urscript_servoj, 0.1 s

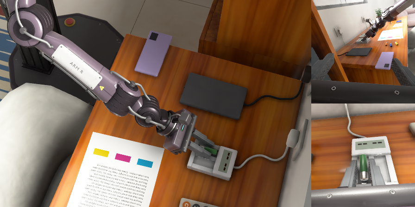R joints 23 34 -21 48 -16 -4 -142, 676 -443 36, 82 1 -57, 1 -100 0, 22. L joints 22 71 -80 110 19 32 -154, 393 107 190, 43 -90 -7, -86 -39 -33, 110. Torso joints 790. Camera 724 -1030 1333, -15 46 -88, 95 32 0
servoj([0.4054, 0.6014, -0.3610, 0.8350, -0.2711, -0.0676, -2.4778]) # right
rq_move(205) # right
servoj([0.3917, 1.2337, -1.4024, 1.9205, 0.3368, 0.5616, -2.6932]) # left
rq_move(0) # left
set_torso([0.790])

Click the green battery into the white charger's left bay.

servoj([0.4011, 0.6043, -0.3590, 0.8458, -0.2717, -0.0733, -2.4745]) # right
rq_move(191) # right
